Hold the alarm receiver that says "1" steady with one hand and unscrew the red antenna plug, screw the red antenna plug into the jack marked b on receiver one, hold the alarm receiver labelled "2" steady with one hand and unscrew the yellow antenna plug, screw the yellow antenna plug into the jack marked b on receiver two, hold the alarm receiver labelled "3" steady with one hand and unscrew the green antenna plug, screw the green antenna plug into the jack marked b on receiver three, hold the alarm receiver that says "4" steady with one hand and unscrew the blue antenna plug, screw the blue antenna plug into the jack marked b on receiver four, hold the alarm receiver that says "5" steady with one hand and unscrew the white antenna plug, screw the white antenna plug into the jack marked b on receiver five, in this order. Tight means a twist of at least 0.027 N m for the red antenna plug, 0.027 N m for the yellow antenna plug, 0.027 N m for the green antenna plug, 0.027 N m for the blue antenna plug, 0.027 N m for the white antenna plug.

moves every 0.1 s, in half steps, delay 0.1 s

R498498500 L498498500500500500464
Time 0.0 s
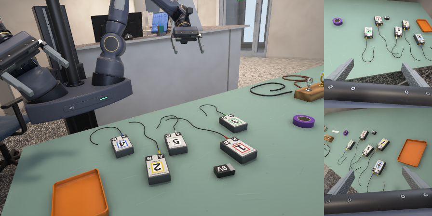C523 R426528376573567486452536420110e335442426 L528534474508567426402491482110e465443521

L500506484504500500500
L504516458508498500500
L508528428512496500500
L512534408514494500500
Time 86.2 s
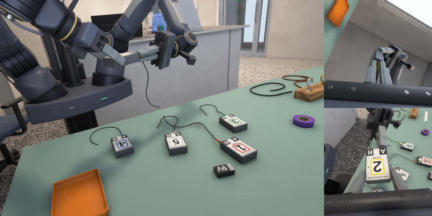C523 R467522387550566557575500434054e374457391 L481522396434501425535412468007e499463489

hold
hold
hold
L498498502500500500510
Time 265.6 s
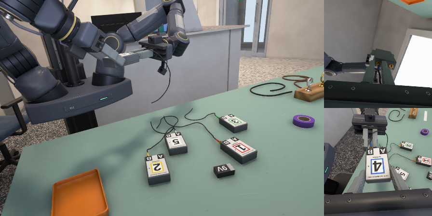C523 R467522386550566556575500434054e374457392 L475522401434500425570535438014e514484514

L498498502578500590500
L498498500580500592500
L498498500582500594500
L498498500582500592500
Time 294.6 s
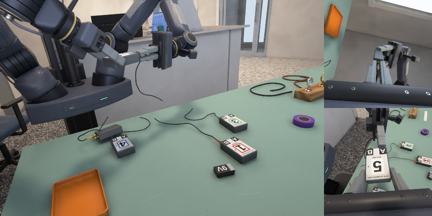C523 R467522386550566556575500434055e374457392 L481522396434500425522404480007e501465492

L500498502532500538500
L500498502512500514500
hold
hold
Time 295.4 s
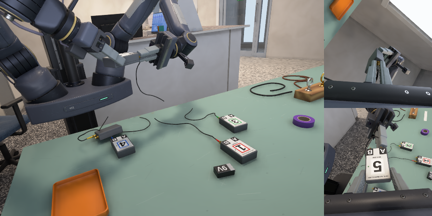C523 R467523386550566556575500434055e374457392 L481522396434500425538414467013e501465492

hold
L498500500496500494500
L498500500470500464500e508508506
L498498500440500430500
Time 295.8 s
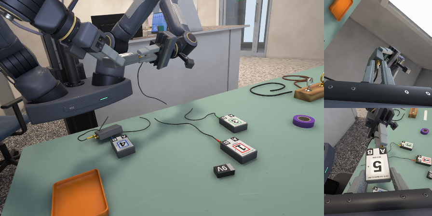C523 R467523386550566556575500434055e374457392 L481522396434500425529408475014e501466492

L498498502424500412500
L498498502420500408500
L498500502418500406500
L498500500420500408500
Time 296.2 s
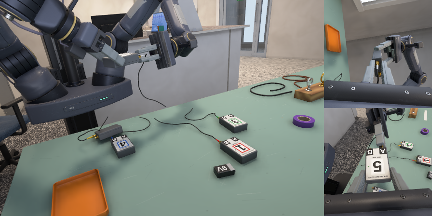C523 R467522386550566556575500434055e374457392 L481522396434500425466411530014e503467495

L498498500420500408500
L498498500420500406500
L498498502420500408500
L496498502420500406500e514518516
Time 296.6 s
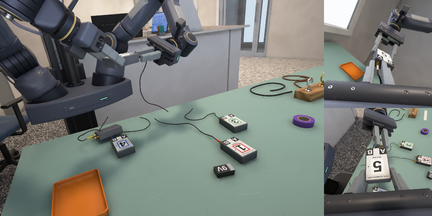C523 R467522386550566556575500434055e374457392 L481522396434500425426479564014e505469497

L498498502420500406500
L498498500420500408500
L498498500420500408500
L498500500420500408500
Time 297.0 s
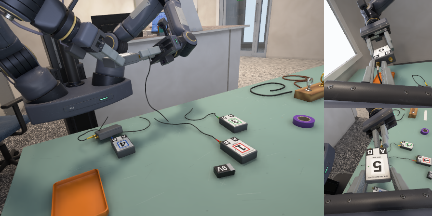C523 R467522386550566556575500434055e374457392 L481522396434500425442564551014e508473501

L496498502420502406500
L498498502420500406500
L498498500418500408500
L498500500420500408500
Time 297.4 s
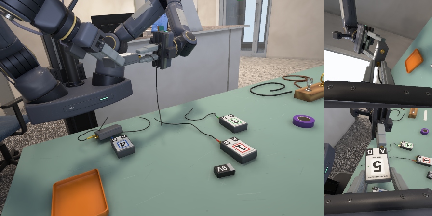C523 R467522386550566556575500434055e374457392 L481522396434500425501600499014e511477504

L498500502420500408500
L496498502420500406500
L496498500420500408500
L498498500422500408500
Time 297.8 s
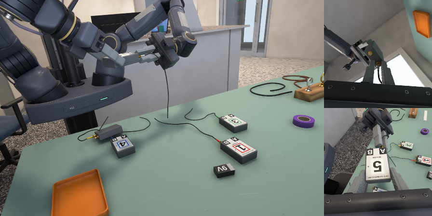C523 R467522386550566556575500434055e374457392 L481522396434500425560561448014e514483509

L498498502430500418500
L498498502440500430486
L498498502464500458500
L498498500486500484500
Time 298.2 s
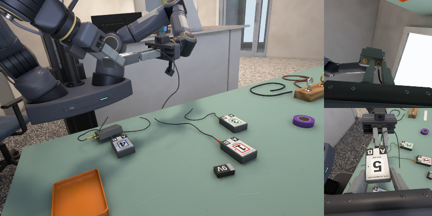C523 R467522386550566556575500434055e374457392 L481522396434500425575502434014e517490512

hold
hold
hold
hold
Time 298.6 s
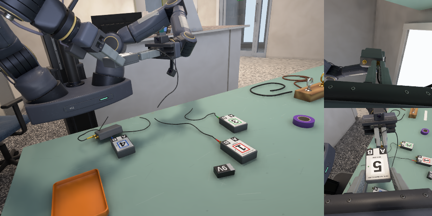C523 R467522386550566556575500434055e374457392 L481522396434500425575500434007e517490512

hold
L496498502532500538500
L496498502566500576500
L496498502580500592500
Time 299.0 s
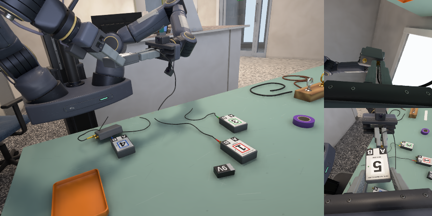C523 R467522386549566556575500434055e374457392 L481522396434500425571535438007e516486510

L496498500580502592500
L498498500580502592500
L498498502578500590500
L496498502580500590500
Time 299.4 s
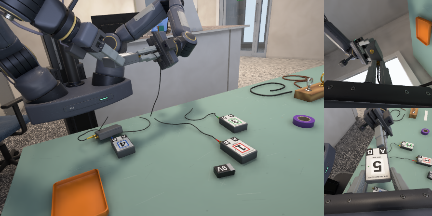C523 R467522386549566556575500434055e374457392 L481522396434500425524595480007e512479506

L496498502578500592500
L496498502580500594500
L498498502578500592500
L498498502580502594500
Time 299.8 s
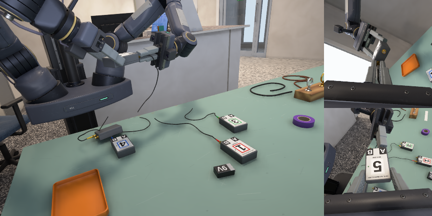C523 R467522386549566557575500434055e374457392 L481522396434500425459584536007e509474502

L496498502580502592500
L496498502580500590500
L498498502582500592500
L498498502578500592500
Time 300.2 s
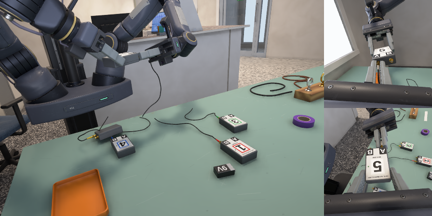C523 R467522386550566557575500434055e374457392 L481522396434501425425510566007e506470498

L498498502580500594500
L498496502580500594500
L498496502580500592500
L498498502580500592500
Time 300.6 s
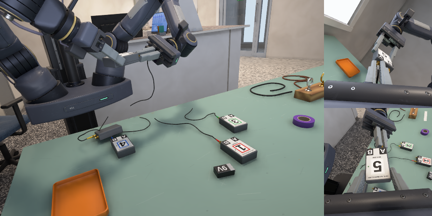C523 R467522386550566556575500434055e374457392 L481522396434500425447429546007e504468495

L500498502580500592500
L500498502580500592500
L500498504578500590500
L500498504570500580500
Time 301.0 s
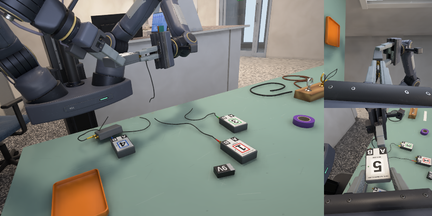C523 R467522386550566556575500434055e374457392 L481522396434500425509401492007e502466493

L500498502556500566500
L500498502534500540500
L500498502512500514500
hold
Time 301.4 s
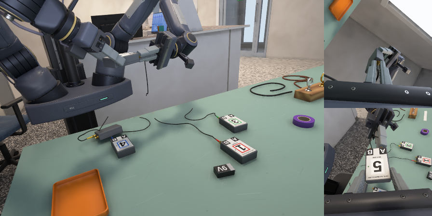C523 R467522386550566556575500434055e374457392 L481522396434500425538414467007e501465492

hold
L500500504500500498510
L500500504500500498507
hold
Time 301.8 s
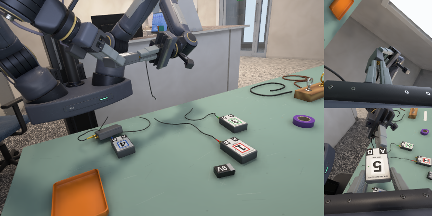C523 R467523386550566556575500434055e374457392 L481522396434500425538414466014e501465492

L498498502
hold
L498498500478500476500
L498498500448500440500e512512508
